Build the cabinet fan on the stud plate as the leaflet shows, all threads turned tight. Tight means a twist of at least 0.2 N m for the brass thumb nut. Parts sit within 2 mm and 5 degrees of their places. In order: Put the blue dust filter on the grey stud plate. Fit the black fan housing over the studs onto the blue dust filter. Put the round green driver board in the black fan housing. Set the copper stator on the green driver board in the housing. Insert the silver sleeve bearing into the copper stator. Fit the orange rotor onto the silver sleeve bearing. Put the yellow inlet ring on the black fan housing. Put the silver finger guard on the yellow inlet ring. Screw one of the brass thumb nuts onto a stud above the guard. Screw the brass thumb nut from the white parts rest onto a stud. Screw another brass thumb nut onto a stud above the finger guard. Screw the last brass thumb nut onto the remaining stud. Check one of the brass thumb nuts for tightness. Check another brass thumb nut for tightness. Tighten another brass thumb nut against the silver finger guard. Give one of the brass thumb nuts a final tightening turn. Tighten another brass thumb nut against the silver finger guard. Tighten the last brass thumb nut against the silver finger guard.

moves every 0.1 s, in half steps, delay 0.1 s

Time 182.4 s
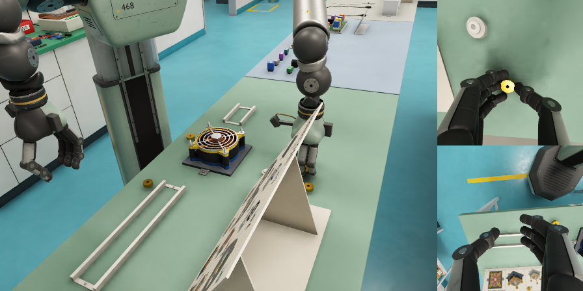C533 R409600398500600500546500589036t500472645i523525646m500526646r477526647e339515410 L545636435499600497549503587019t500515643i523489644m500478647r477489644e552525501

L500496504t500496499i500500501m500510498r500499501
L500486504t500497499i500499501m500509498r500498501
L499470503t500498500i500498501m500508498
L492448507500496500500t500499500i500498501r500498501
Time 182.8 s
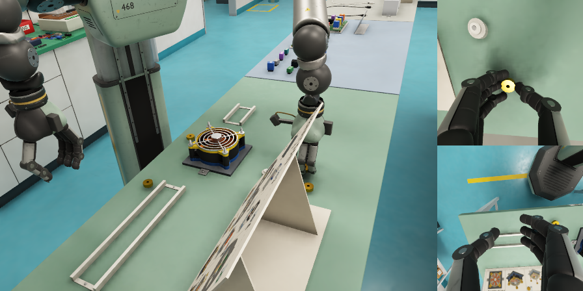C533 R409600398500600500546500589036t500472645i523525646m500526646r477526647e339515410 L545634435499600497549503587020t500516644i523489645m500479647r477488645e552524501

L483434516500490500500t500499500i500497501m500507498r500497501e508456514
L461442531500480500500t500500499m500506499
L440462548502470499500t500501500i500498501m500505499
L431474554503464501500i500498501r500498501
